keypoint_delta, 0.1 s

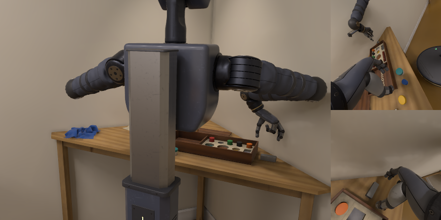R 481 431 1276, -1 100 -1, 93 1 -36, 78, tips 15 0 125, 24 93 126, 7 93 125, -9 40 66, -21 39 59. L -21 357 1363, 0 100 0, -96 0 27, 46, tips 15 -16 124, 23 -77 126, 6 -77 125, -10 -40 66, -21 -39 60. Base. Camera 550, 0 24 97, 100 -1 0

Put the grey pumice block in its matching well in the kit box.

R510510496501501511503499493t500500500i500501500m500501500r500500499l500500499 L500500500504500499495500501t500500500i500500500m500500500r500500500l500500500 B500500500
